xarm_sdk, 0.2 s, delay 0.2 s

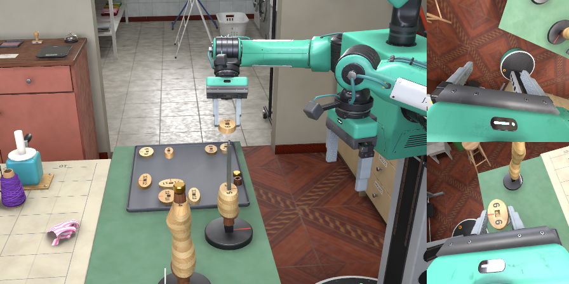R 552 3 1167, 17 62 -77, 97 -26 1, 46. L 431 417 1225, 0 0 -100, 0 -100 0, 110. Base. Camera 906 1200 1714, -23 -87 -44, -97 26 -1
right.set_servo_cartesian([551.6, 2.7, 1166.7, 179.4, -39.8, 75.3])
right.set_gripper_position(353)
left.set_servo_cartesian([431.0, 417.2, 1225.0, 179.9, 0.2, 0.0])
left.set_gripper_position(850)
base.move(0.0, 0.0, 0.0)

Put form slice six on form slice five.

right.set_servo_cartesian([556.1, 35.2, 1159.7, 179.0, -40.0, 82.1])
right.set_gripper_position(217)
left.set_servo_cartesian([431.0, 417.1, 1227.2, 180.0, 0.1, 0.0])
base.move(-0.1, 0.0, 0.0)
